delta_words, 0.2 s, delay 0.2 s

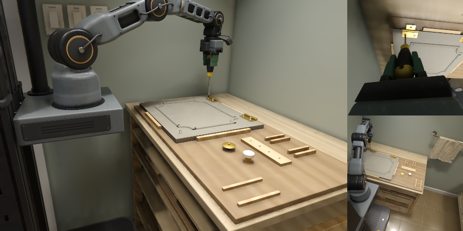R 171 158 1177, 0 100 -1, 62 0 -78, 33. Base. Camera 362, 0 33 94, 100 -1 0

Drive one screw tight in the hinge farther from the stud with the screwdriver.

R right 1 down 2 away 3 cw 54 close 32 B500500500
